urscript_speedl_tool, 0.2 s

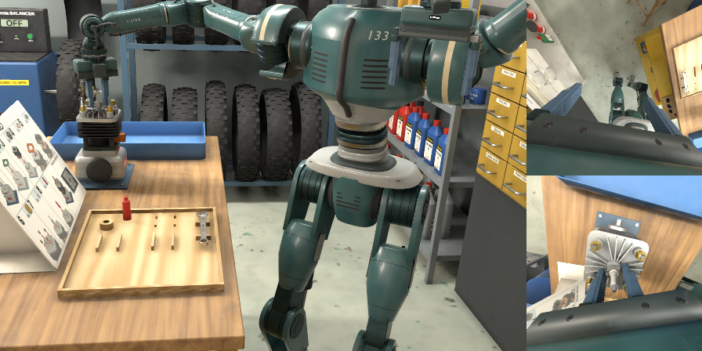R -456 385 1535, 1 100 0, 84 -1 54, 30. L 284 178 914, 0 100 0, -86 0 51, 110. Base. Camera 617, 1 36 93, 100 -3 0

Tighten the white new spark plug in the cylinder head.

speedl(in_tool([0.000, 0.000, 0.001, 0.01, -0.02, -2.20]), a=5) # right
rq_move(186) # right
speedl(in_tool([0.000, 0.000, 0.000, 0.00, 0.00, 0.00]), a=5) # left
rq_move(0) # left
set_base([0.000, 0.000, 0.00])
